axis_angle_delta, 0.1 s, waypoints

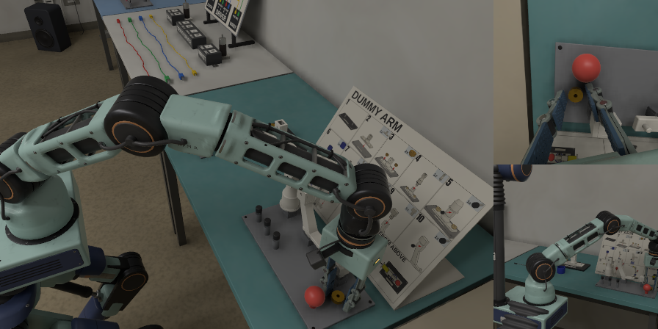R 545 -395 31, 0 0 -100, -35 94 0, 38. Base. Camera 203 -707 716, 32 70 -64, 91 -41 0

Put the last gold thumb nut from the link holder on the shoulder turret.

position: 0.0 0.0 0.0; gripper: 1.5
base: 0.0 0.0 0.0
